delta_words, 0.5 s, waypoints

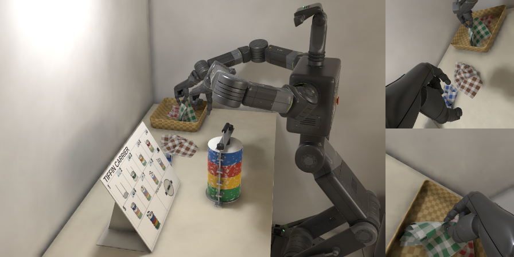R -61 828 1984, -4 100 1, -93 -4 38, 0, tips 12 39 123, 18 52 125, 6 45 63, -10 43 56, -22 42 51. L 40 706 1620, 0 100 0, 68 0 -73, 36, tips 15 -12 125, 15 -82 126, 6 -44 74, -10 -40 66, -21 -39 60. Base. Camera 954, 0 44 90, 100 0 0

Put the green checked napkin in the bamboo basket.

R left 15 down 9 away 3 tipleft 1t505518493i501483492m500500501r500500501l500500500 L right 0t500500500i500500500m499500500r500500500l500500499 B500500500
